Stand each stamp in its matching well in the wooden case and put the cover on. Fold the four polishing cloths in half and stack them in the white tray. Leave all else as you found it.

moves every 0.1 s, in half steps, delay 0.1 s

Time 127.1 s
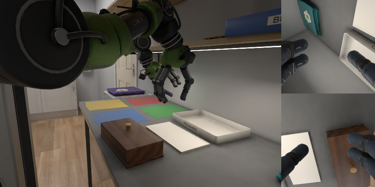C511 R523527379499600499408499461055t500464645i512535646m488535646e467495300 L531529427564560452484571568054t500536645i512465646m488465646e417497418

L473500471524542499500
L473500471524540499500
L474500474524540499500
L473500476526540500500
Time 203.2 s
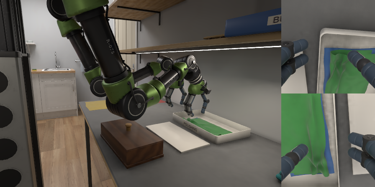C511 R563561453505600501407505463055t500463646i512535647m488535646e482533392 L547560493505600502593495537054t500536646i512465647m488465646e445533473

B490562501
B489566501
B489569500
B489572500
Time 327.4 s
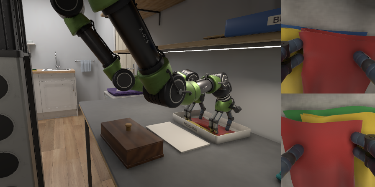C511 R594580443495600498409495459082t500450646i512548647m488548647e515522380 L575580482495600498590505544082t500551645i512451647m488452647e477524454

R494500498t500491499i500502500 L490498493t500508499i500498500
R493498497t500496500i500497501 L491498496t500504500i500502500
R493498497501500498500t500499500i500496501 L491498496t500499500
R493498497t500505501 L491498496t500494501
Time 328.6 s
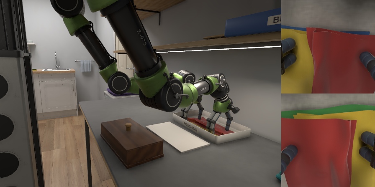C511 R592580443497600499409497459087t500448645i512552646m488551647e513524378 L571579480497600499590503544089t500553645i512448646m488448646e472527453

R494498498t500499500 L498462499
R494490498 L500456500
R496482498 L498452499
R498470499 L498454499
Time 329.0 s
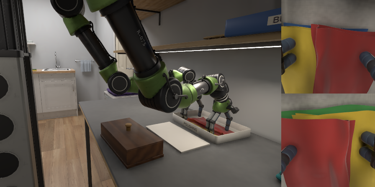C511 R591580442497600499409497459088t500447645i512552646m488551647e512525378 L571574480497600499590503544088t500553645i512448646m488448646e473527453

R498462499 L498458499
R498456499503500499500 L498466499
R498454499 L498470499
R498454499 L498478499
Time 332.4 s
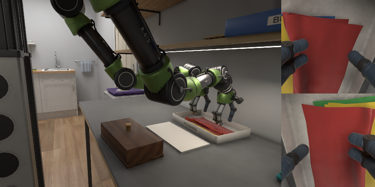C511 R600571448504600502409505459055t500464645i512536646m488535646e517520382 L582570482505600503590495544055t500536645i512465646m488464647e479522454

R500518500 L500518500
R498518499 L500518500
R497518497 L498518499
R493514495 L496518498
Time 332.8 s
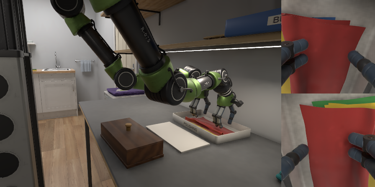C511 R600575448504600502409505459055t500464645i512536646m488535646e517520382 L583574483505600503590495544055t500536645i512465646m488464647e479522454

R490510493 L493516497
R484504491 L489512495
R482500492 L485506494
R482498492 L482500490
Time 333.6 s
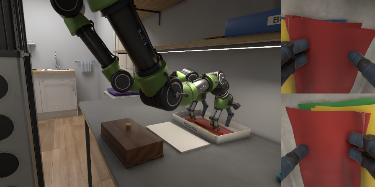C511 R595576446505600502409505459055t500464645i512536646m488535646e513524379 L578576481505600503590494544055t500536645i512465646m488464647e475525453

R482498490 L481498490
R482496490 L481498490
R481498490 L481498490
R481498490 L479498489
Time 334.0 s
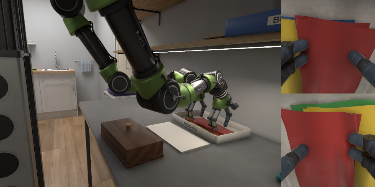C511 R592576444505600502409505459055t500464645i512536646m488535646e510526377 L576576479505600503590494544055t500536645i512465646m488464647e472527452

R481498490 L479498489
R483498493 L482498490
R485500494 L485498494
R489500495 L489500495
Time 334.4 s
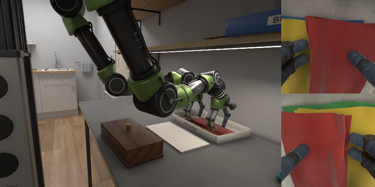C511 R590576443504600502409505459055t500464645i512536646m488535646e508527375 L573576478505600503590494544055t500536645i512465646m488464647e469529451

R491498496 L491498496
hold
hold
hold
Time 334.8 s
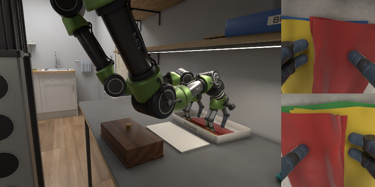C511 R589576442504600502409505459055t500464645i512536646m488535646e507528375 L572576477505600503590495544055t500536645i512465646m488464647e469529451

hold
R499496497 L498496499
R499494497 L498494499
R499490497 L498490499
R498486499t500495500i500504500m500504500 L498486499t500504500i500496500m500496500
R498482499t500487500i500513500m500513500 L498482499t500513500i500487500m500488500
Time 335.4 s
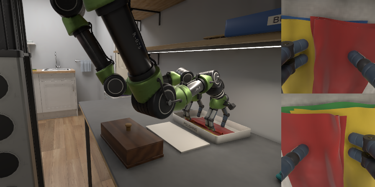C511 R589575442504600502409505459056t500463645i512536646m488536646e507528375 L572575477505600503590495544056t500537645i512464646m488464647e469529451

R500480500t500479500i500520500m500520500 L498482499t500520500i500479500m500480500
R498480499t500477500i500526500m500523500 L498480499t500526500i500476500m500476500
R498480499t500477500i500524500m500521500 L498480499t500521500i500479500m500476499
R498480499t500484500m500515500 L498480499t500515500i500485500m500484499
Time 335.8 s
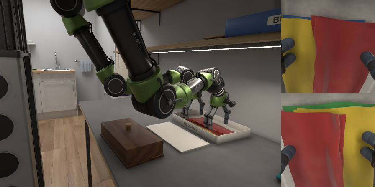C511 R589572442504600502409505459106t500438646i512562647m488560647e508528375 L572572477505600503590494544106t500563646i512440647m488439647e469529451

R498480499m500510500 L498480499t500508499i500490499m500491499
R494482498 L494482498
R491484496t500499500 L493482495t500502500i500498500
R487486495 L488486493499500502500
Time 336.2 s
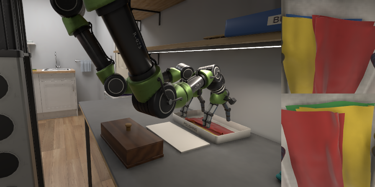C511 R588569442504600502409505459124t500429646i512570647m488570647e508528375 L571569477505600503590494544123t500571645i512430646m488431647e469529451

R485488494499500502500 L486488492
R483492493498500504500 L484492491498500504500
R483494493 L484494491498500504500
R483496493498500504500 L482496490498500504500
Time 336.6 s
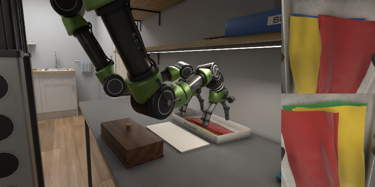C511 R586568441503600501409503459124t500429646i512570647m488570647e507528374 L569568476503600502590496544124t500571646i512430647m488430647e468530450

R482496492498500504500 L482498490498500504500
R482498492 L482498490498500504500
R482496492498500504500 L482498490497500503500
R483498493 L482496490497500503500
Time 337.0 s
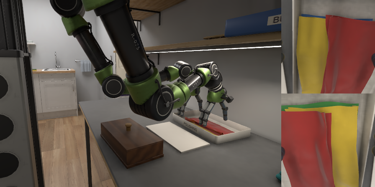C511 R583568440501600501409501459124t500429646i512570647m488570647e505529373 L566568474501600501590498544124t500571646i512430647m488430647e467530450

R483496493497500503500 L482498492498500504500
R482498492497500503500 L482496492498500504500
R482496492498500504500 L482498490498500504500
R482498492498500504500 L482498490498500504500
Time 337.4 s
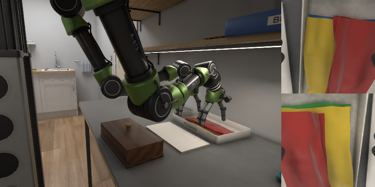C511 R581567439500600499409499459124t500429646i512570647m488570647e504530373 L564567473500600500590500544124t500571646i512430647m488430647e465531449

R482498492 L482498490498500504500
R483498493498500504500 L484496491498500504500
R487496495 L488496493
R489496495 L490498493
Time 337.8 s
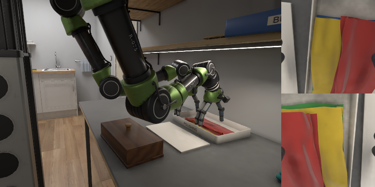C511 R578567438498600499409497459124t500429646i512570647m488570647e503530372 L561567472498600499590503544124t500571646i512430647m488430647e464532449

L493498497499500502500
L494498498
hold
hold
R498502499 L498500499
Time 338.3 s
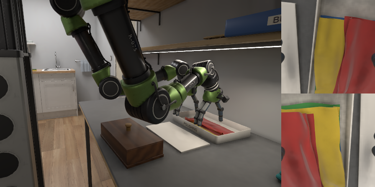C511 R577567438497600498409497459124t500429646i512570647m488570647e503531372 L560567471497600499590504544124t500571646i512430647m488430647e464532449

R498504499 L498504499
R498508499 L498508499
R498510499 L499512497
R498514499 L499516497
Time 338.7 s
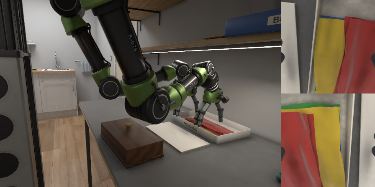C511 R577568438497600498409497459124t500429646i512570647m488570647e503531372 L560568471497600499590504544124t500571646i512430647m488430647e464532449

R498516499 L499518497
R498518499 L498518499
R498518499 L498518499
R499518497 L498518499
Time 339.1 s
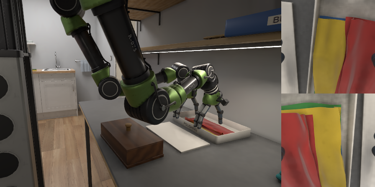C511 R577571438497600498409497459124t500429646i512570647m488570647e503531372 L561571471497600499590504544124t500571646i512430647m488430647e463532449

R497518497 L498518499
R499518497 L498518499
R498518499 L498518499
R498518499 L498518499
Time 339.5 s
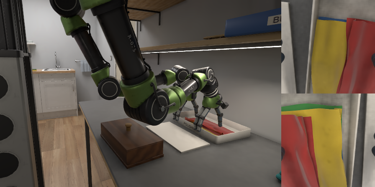C511 R577574438497600498409497459124t500429646i512570647m488570647e502531371 L561575471497600499590504544124t500571646i512430647m488430647e463532449

R496518498 L498518499
R496516498 L497516497
R494514498 L493514495
R489510495 L488508493
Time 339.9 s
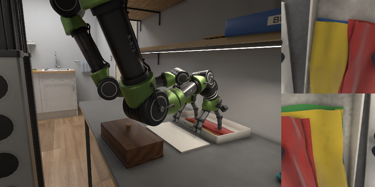C511 R577578438497600498409497459124t500429646i512570647m488570647e501532371 L560578471497600499590504544124t500571646i512430647m488430647e462533449

R485504494 L483504493
R482500490 L482498490
R482498490499500502500 L481498490
R481500490 L481498490
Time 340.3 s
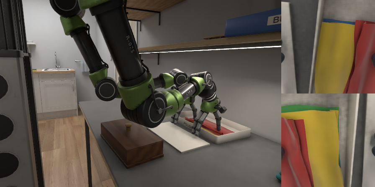C511 R575578437497600498409497459124t500429646i512570647m488570647e500532369 L558578470497600499590503544124t500571646i512430647m488430647e460533448

R482498492 L482498492
R482498492 L482498492
R482498492 L482498492
R482498490 L482498490
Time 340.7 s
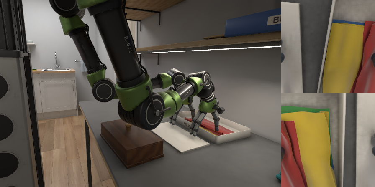C511 R572578435496600498409496459124t500429646i512570647m488570647e498534368 L555578468497600499590503544124t500571646i512430647m488430647e457535447

R484498491 L486498492
R488498493 L490498493
L491498496
R494498498
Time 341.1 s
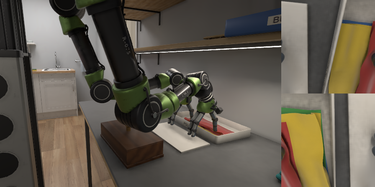C511 R570578434496600498409496459124t500429646i512570647m488570647e496534366 L553578467497600499590503544124t500571646i512430647m488430647e455535447

hold
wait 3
R498500499 L498500499
L498502499
R498502499 L498504499
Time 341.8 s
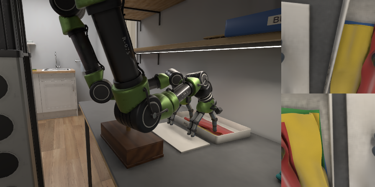C511 R570578434496600498409496459124t500429646i512570647m488570647e496534366 L553578467497600499590504544124t500571646i512430647m488430647e454536447

R498502499 L498504499
R496502498 L494502498
R493500497 L493500495
R489500495 L490500493
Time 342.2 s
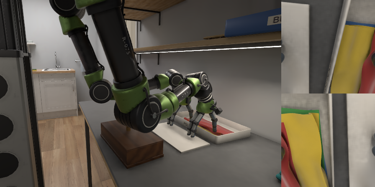C511 R569579434496600498409496459124t500429646i512570647m488570647e496535366 L552579467497600499590504544124t500571646i512430647m488430647e454536446

R490498493 L490498493
R490498493 L489498495
R490498493 L489498495
R489498495 L489498495
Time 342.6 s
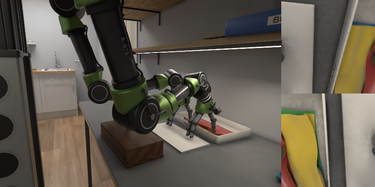C511 R568579433496600498409496459124t500429646i512570647m488570647e495535365 L551579466497600499590504544124t500571646i512430647m488430647e452536446

R489498495 L490500493
R489498495 L490500493
R489500495 L489500495
R487500495 L489498495
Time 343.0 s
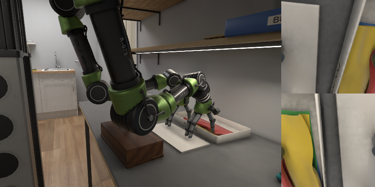C511 R566579432496600498409496459124t500429646i512570647m488570647e494536364 L549579466497600499590504544124t500571646i512430647m488430647e451537446

R489498495 L489498495
R491498496
hold
hold
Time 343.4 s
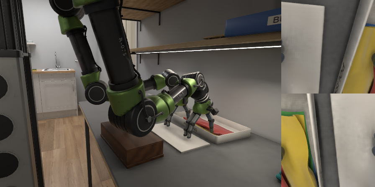C511 R565579432496600498409496459124t500429646i512570647m488570647e493536363 L548579465497600499590504544124t500571646i512430647m488430647e450537445

hold
R498492499503500499500 L498492499
R498484499503498499500 L498482499500502500500
R498474499 L498472499
R498468499t500504500i500496500m500497500 L498464499t500496500i500504500m500504500
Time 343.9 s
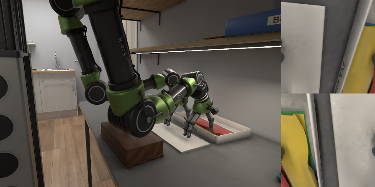C511 R565577432497600499409497458124t500429646i512570647m488570647e492536363 L548577465497600499590504543124t500571646i512430647m488430647e450537446

R498462499t500512500i500488500m500489500 L498462499t500488500i500512500m500512500
R499462497i500488500m500489500 L498462499m500512500
R501464498t500511500i500489500m500490500 L498464499t500489500i500511500m500512500
R502468501t500511500i500489500m500490500 L503468499t500489500i500511500m500512500
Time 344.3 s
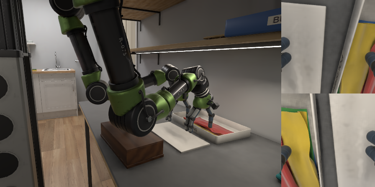C511 R565572432497600499409497458103t500440646i512559647m488560647e493536363 L548572465497600499590504543102t500561646i512441647m488441647e451537446

R504474502501500498500t500511500i500488500m500490500 L504474500501500498500t500489500i500511500m500512500
R507478503t500511500i500488500m500490500 L508480501t500489500i500511500m500512500
R511484505t500511500i500488500m500490500 L509484504t500489500i500511500m500512500
R512488507501500498500t500511500i500488500m500489500 L513486505501500498500t500489500i500511500m500512500
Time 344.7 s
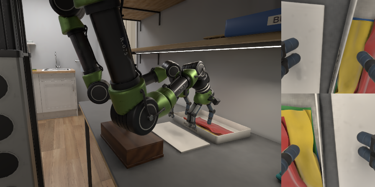C511 R566567432498600500409498458075t500454646i512544647m488547647e494535365 L549567465498600499590503543074t500547646i512455647m488457647e453536446

R514492508502500496500t500511500i500488500m500489500 L517490507502500496500t500489500i500512500m500512500
R518492510t500512500i500488500m500489500 L520494509t500489500i500512500m500512500
R519494510502500494500t500512500i500489500m500488500 L520496509502500496500t500488500i500512500m500510500
R521496511t500505500i500495500m500488500 L522498509502500496500t500494500i500505500m500505500
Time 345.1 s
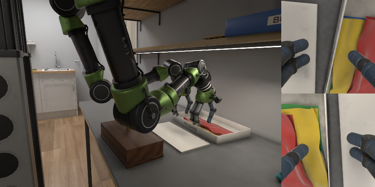C511 R569566434499600500409500458048t500467646i512531647m488535647e496534366 L553566467499600500590501543047t500533646i512468647m488470647e455535447

R521500511502500496500t500505500i500495500m500494500 L524498510502500494500t500494500i500506500m500504500
R523498512502500496500t500502499i500499499m500499499 L524498510t500494498i500505499m500505499
R523498512502500494500t500507499i500495499m500497499 L527498509502500494500t500497500i500503500m500502500
R523498512502500494500t500501500i500499500m500499500 L527498509502500494500t500499500
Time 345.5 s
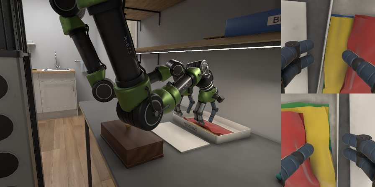C511 R573566436502600501409502458038t500472645i512526646m488528647e498533368 L557566469501600501590498543035t500526645i512474647m488475646e458534447

R523498512502500494500t500504499i500497500m500495499 L527498509
R522498514502500494500t500499500i500501500m500499500 L526498511502500494500
R522498514502500494500t500499500i500501500 L524498510
R521498513 L524500510502500494500
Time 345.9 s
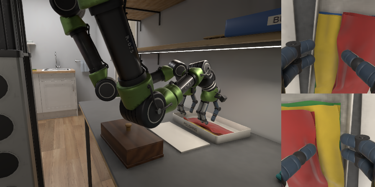C511 R577566438504600502409505458034t500475645i512525646m488526646e500533369 L561566470504600501590496543036t500527646i512474647m488474647e460533448

R521500511502500496500 L522498509
R519498510502500496500 L520498509502500494500
R518500510502500496500 L518498508
R516500509502500496500 L517500507502500496500
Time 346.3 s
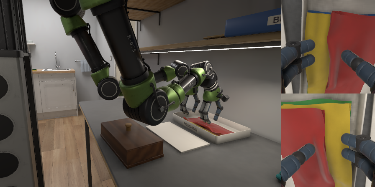C511 R581566440506600503410507458036t500473645i512526646m488526646e502531371 L565566472506600503590493543036t500527646i512474647m488474647e463532448

R513502505502500496500 L515500506
R511502505 L512502503
R507500503 L510502502501500498500
R506500502503500499500
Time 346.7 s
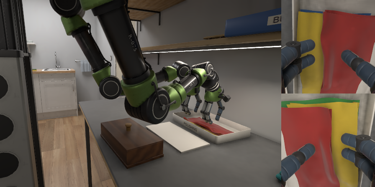C511 R583567442508600503410508458036t500473645i512526646m488526646e503531372 L568567473507600503590492543036t500527646i512474647m488474647e465531449

hold
hold
hold
R499500497t500504500i500497500m500496500 L497500503t500496500i500504500m500504500
R501502494t500503500i500498500m500498500 L495502507t500493498i500506498m500505499
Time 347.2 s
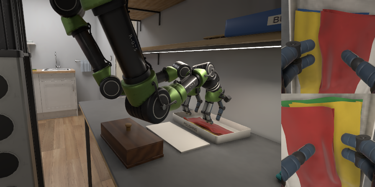C511 R584567442508600504410509458036t500473645i512526646m488526646e503531372 L568567473508600503590492543036t500527646i512474647m488474647e465531449

R503506488497500501500t500511497i500492498m500492498 L491506511499498502500t500497500i500504500m500503500
R505508483496500505500t500502500i500499500m500498500 L487508516498498504500t500493498i500506499m500506499
R508510477495502507500t500509497i500493498m500492498 L485510520498498506500t500501500i500499500m500499500
R510512476495502507500t500496501i500501501m500501501 L484512523498500506500t500501500i500499500m500499500
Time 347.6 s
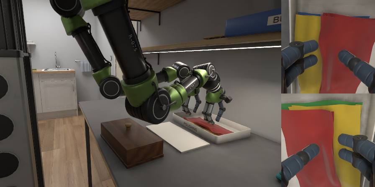C511 R584568440506600503410507458024t500480644i512521645m488521646e504530372 L567568475506600503590493544024t500521645i512480646m488480646e464531450

R509516478497502507500t500497501 L485514524498500506500t500503501
R509518480498500506500 L486518522498500506500
R505522483498500504500 L488522517
R503526488 L490526513
